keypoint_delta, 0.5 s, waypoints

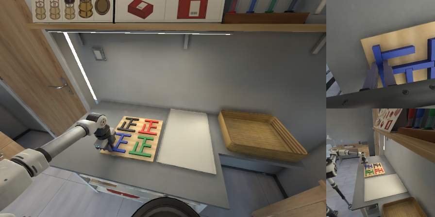R -300 569 353, 0 100 0, 17 0 98, 13. Base. Head 3 38. Camera 601, 0 62 79, 100 0 0

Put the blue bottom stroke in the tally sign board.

R501499499496501488500501514 B500500500
